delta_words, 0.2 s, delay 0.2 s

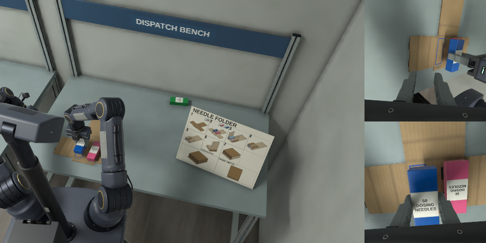R -397 1395 974, 0 100 -1, 98 0 -20, 39. L -586 1323 1011, 62 78 -12, 76 -63 -15, 29. Base. Camera 1462, 6 77 63, 100 -8 0

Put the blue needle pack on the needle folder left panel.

R left 12 down 28 away 3 tipaway 1 close 9 L right 0 B500500500
